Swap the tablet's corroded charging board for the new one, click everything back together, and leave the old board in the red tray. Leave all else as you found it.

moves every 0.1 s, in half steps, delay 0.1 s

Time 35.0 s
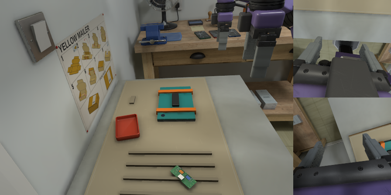C533 R571576449500600500476500403094e647554462 L559558359500600500523500597094e622547325

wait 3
Re502494505 Le506488496
Le509480493
R500502500e505484515 Le514472491
Re506480517 L500502500e515468489
Re505478519 Le518464488
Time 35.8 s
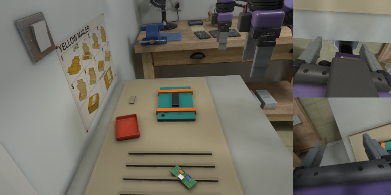C533 R571576449500600500476500403094e648552464 L559558359500600500523500597094e624544324

Re507474520 Le518458488
Re506470522 Le520452487
Re507466525 Le520448487
Re507464526 Le520444487
Re507462526 Le519442486
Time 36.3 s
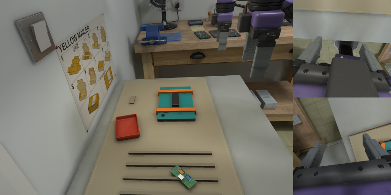C533 R571576449500600500476500403094e649548467 L559559359500600500523500597094e627537322

Re506460528 Le517440485
Re504458527 Le512438477
Re504456527 Le504438469
Re503456525 Le498440462
Re503456525 Le495442464
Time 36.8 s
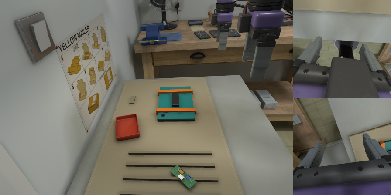C533 R571576449500600500476500403094e650538473 L559559359500600500523500597094e629523317

Re502458522 Le496442468
Re500458522 Le495442474
Re498458521 Le496442477
Re498458521 Le499442482
Re499458519 Le499442487
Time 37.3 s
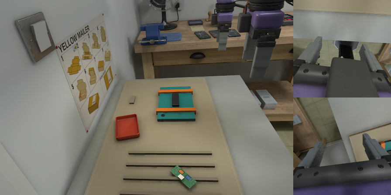C533 R571576449500600500476500403094e650530477 L559559359500600500523500597094e628512312

Re497458518 Le498442488
Re497458518 Le497442490
Re495458517 Le497442492
Re496458516 Le496442494
Re494460515 Le495442496
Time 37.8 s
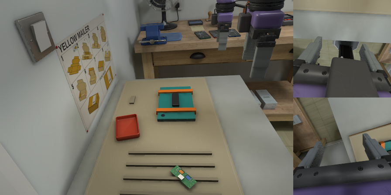C533 R571576449500600500476500403094e649524480 L559559359500600500523500597094e628504310

Re494460515 Le493444495
R500498500e494462515 L500498500e493446497
Re493466512 Le493452497
Re494470509 Le494458498
Re495476507 Le494466498
